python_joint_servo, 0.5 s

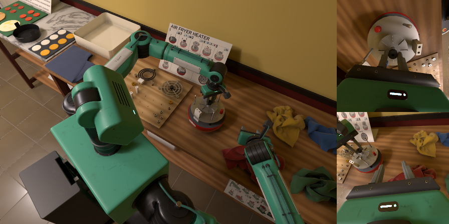R joints 69 69 -69 132 54 -51 40, 568 -216 1102, 69 42 -59, 52 -85 0, 52. L joints 95 21 -98 88 94 -84 -44, 619 42 1017, 1 1 -100, -93 36 -1, 27. Torso joints 677. Base. Camera -10 -323 1887, 40 43 -81, 74 -67 1
right.servo_j([1.209, 1.199, -1.198, 2.297, 0.946, -0.886, 0.693])
right.gripper.move(0.052)
left.servo_j([1.656, 0.361, -1.714, 1.542, 1.640, -1.461, -0.768])
left.gripper.move(0.027)
torso.move(0.677)
base.move(0.000, 0.000, 0.000)

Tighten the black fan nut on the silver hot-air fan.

right.servo_j([1.213, 1.200, -1.196, 2.298, 0.952, -0.888, 0.691])
left.servo_j([1.644, 0.363, -1.690, 1.544, 1.630, -1.470, -1.883])
left.gripper.move(0.000)
torso.move(0.675)
